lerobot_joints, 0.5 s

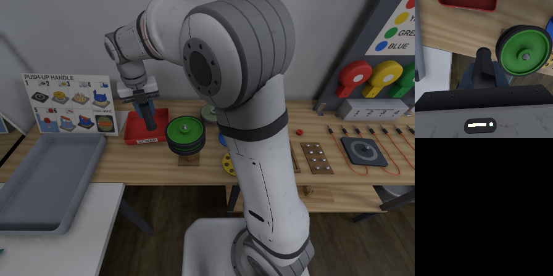R joints -41 21 92 0 66 -158, 461 355 309, 0 0 -100, 33 -95 0, 32. Torso joints 517. Base. Camera -1 150 742, 63 0 -78, -1 -100 0
{"j1.pos": -41.4, "j2.pos": 21.3, "j3.pos": 92.3, "j4.pos": 0.1, "j5.pos": 66.2, "j6.pos": -157.7, "grip.pos": 29, "t1.pos": 516.6, "forward.pos": 0.0, "left.pos": 0.0, "turn_left.pos": 0.0}

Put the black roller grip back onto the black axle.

{"j1.pos": -30.9, "j2.pos": 13.1, "j3.pos": 98.5, "j4.pos": -0.2, "j5.pos": 68.4, "j6.pos": -164.6, "grip.pos": 0, "t1.pos": 516.6, "forward.pos": 0.0, "left.pos": 0.0, "turn_left.pos": 0.0}
